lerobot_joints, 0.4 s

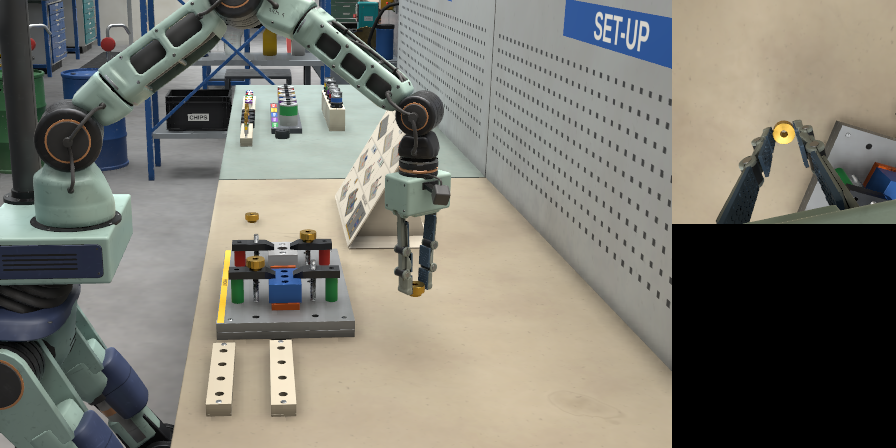R joints -7 47 -26 83 23 55 34, 601 -91 94, 1 0 -100, -85 -53 -1, 31. Torso joints 348. Base. Camera 347 -1526 630, 8 95 -29, 100 -8 1
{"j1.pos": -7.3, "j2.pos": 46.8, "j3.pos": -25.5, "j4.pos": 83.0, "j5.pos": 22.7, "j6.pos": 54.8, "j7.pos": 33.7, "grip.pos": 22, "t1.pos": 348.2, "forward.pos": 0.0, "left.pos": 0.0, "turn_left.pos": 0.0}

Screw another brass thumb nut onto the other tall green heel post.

{"j1.pos": -9.9, "j2.pos": 35.5, "j3.pos": -23.4, "j4.pos": 96.8, "j5.pos": 17.2, "j6.pos": 51.3, "j7.pos": 20.9, "grip.pos": 14, "t1.pos": 348.2, "forward.pos": 0.2, "left.pos": 0.0, "turn_left.pos": 0.0}
